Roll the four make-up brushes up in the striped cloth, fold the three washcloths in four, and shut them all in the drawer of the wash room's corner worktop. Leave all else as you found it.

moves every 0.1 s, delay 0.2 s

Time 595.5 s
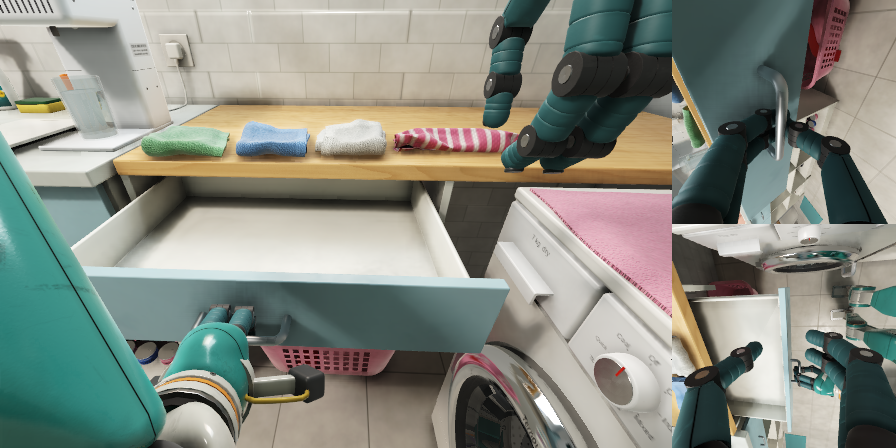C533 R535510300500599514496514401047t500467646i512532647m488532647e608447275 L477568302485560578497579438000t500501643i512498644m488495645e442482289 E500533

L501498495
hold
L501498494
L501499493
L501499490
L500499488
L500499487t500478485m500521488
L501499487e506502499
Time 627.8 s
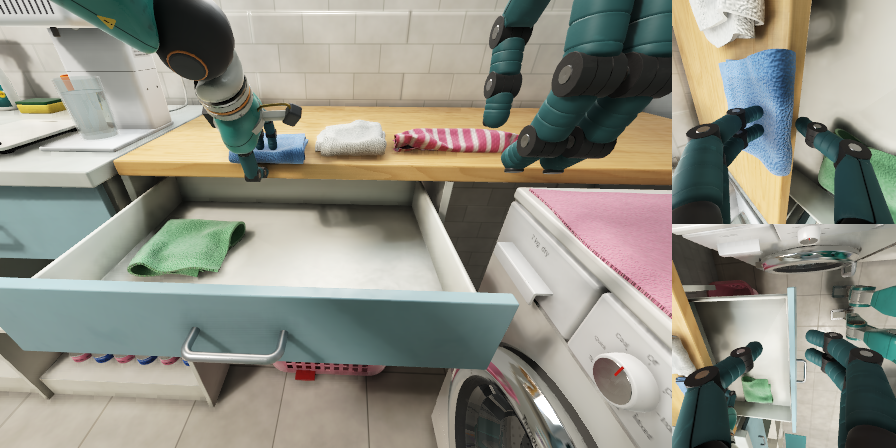C533 R535510300500599514496514401047t500467646i512532647m488532647e608447275 L474541370503575566496566425034t500521646i512470647m488470647e427456289 E500533

L500498497501500500500t500495500i500506500m500506500
L500498497t500495500i500506500m500506500
L500499498501500500500t500495500i500506500m500506500
L500498499t500495500i500506499m500507499
L500499500t500495500i500507499m500507499
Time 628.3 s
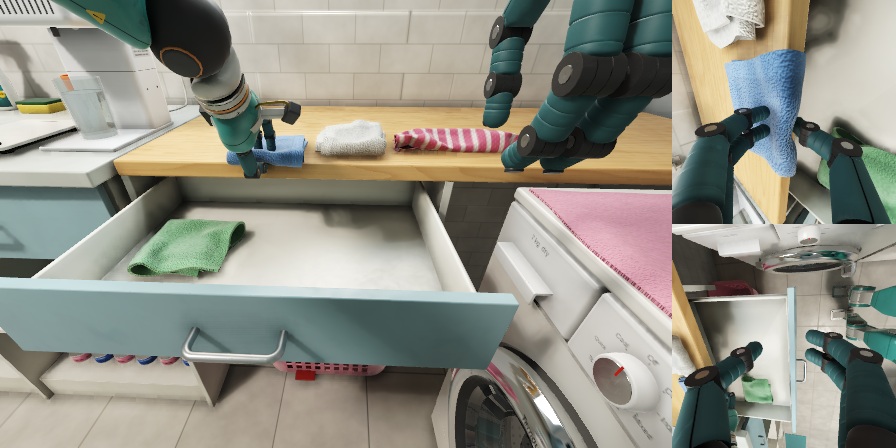C533 R535510300500599514496514401047t500467646i512532647m488532647e608447275 L474540369503574567496567426019t500513646i512477647m488477647e426455288 E500533

L500499501501500500500t500495500i500507499m500507499
Lt500495500m500506500
Lt500494500i500506500m500507500
L500500500t500498499i500507499m500508499
Lt500499499i500508499m500509498
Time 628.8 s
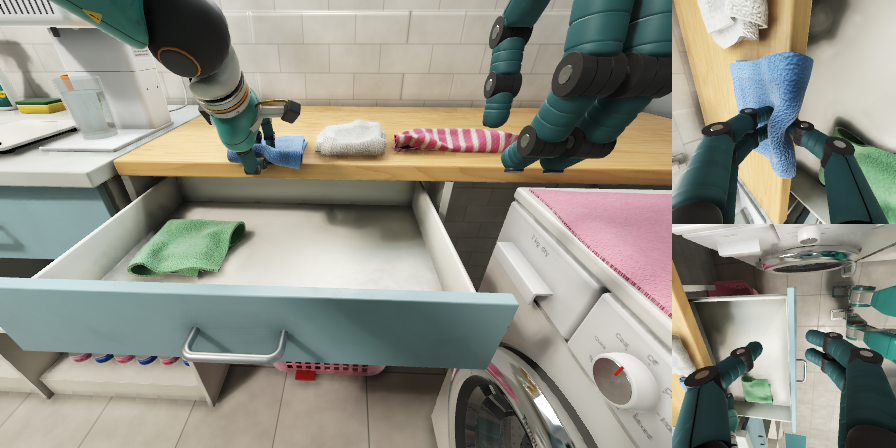C533 R535510300500599514496514401047t500467646i512532647m488532647e608447275 L474539369503573568496568427009t500508647i512482648m488482648e425455288 E500533

Lt500496498i500504498m500506498
Lt500490496i500507497m500508496
Lt500485494i500510496m500512495
Lt500483492i500513495m500514494
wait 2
L500500500
L500498500
L501495499499500500500
L501492498498500500500
L501489498
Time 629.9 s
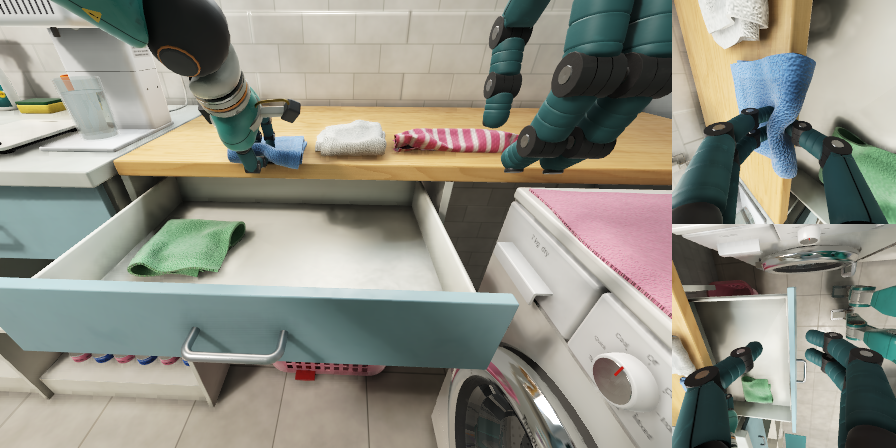C533 R535510300500599514496514401047t500467646i512532647m488532647e608447275 L474539369503573568496568427006t500506646i512483647m488484648e425455288 E500533

L500488498498500500500
L501487498498500500500
L501486498498500500500
L502486498497500500500
L502485497496500500500
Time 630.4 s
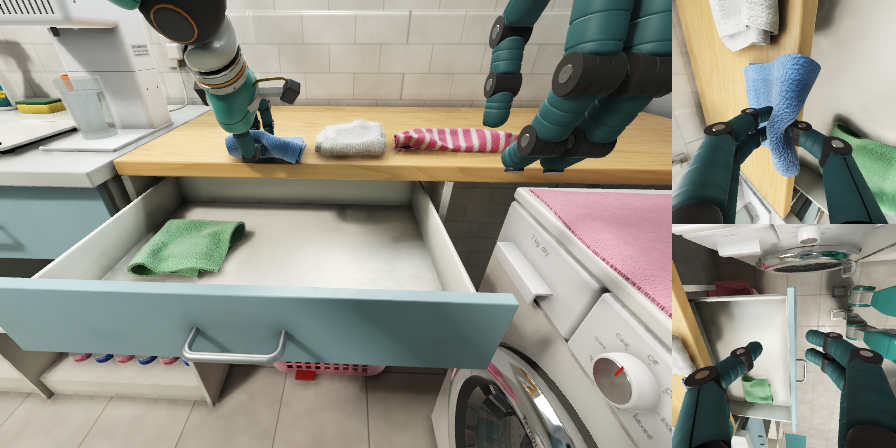C533 R535510300500599514496514401047t500467646i512532647m488532647e608447275 L474533368503575566496566425005t500506646i512483647m488484648e425450287 E500533

L502484496495500500500
L502483496494500500500
L502483496494500501500
L503485495494500501500
L504487492494500500500
